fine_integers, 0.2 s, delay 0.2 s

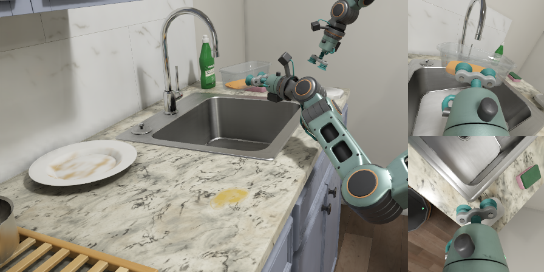R 596 -335 1050, 42 8 -90, 82 -46 34, 40. L 710 -26 1072, 91 -41 7, -41 -91 0, 0. Camera 333 1026 1340, 44 -82 -37, -89 -45 -7
59625,-33513,104955,24803,15398,6080,4000,71028,-2588,107168,19184,-4100,20526,0

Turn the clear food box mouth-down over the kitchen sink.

59303,-29049,106958,26260,9969,8325,4000,72347,-2754,107009,19588,-9301,22091,0
